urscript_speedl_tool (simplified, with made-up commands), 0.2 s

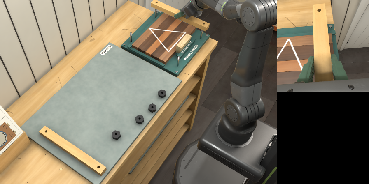R 189 1069 1233, -53 76 38, 58 0 82, 31. Base. Camera 1175, 0 81 59, 100 0 0

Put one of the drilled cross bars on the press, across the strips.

speedl(in_tool([-0.022, -0.001, 0.030, 0.02, 0.03, 0.02]), a=5)
rq_move(208)
set_base([0.000, 0.000, 0.00])
